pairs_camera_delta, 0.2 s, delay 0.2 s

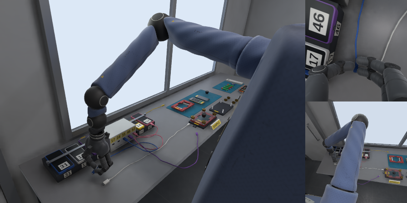R -256 307 888, -13 90 42, 89 29 -35, 3, tips 0 -15 158, 15 9 159, -15 13 161. Base. Camera 707, 4 -90 -44

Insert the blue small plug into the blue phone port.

position x=-7 y=-20 z=-28 rotation rx=-0.9 ry=+9.5 rz=+5.8 grip=-3 thumb thumb_x=+0 thumb_y=+6 thumb_z=-3 index index_x=+0 index_y=-4 index_z=-2 middle middle_x=+0 middle_y=-5 middle_z=-2 | base forward=+0 left=+0 turn_left=+0.0
